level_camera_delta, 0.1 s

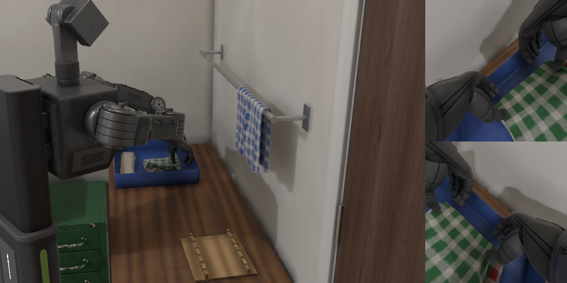R -112 734 1858, -13 99 10, 94 9 33, 33, tips 12 16 104, 18 63 105, 3 62 105, -10 63 103, -23 65 92. L -139 734 1974, -8 99 -14, -99 -10 -9, 34, tips 12 -16 104, 18 -62 105, 4 -63 105, -11 -63 102, -23 -65 92. Base. Camera 781, 1 33 94, 100 -2 0

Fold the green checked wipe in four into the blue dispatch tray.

R499481498499500501502t500499500i500501500m500502500r500502500l499502500 L499482499500500500502t500501500i500498500m500498500r500498500l500498500 B500500500
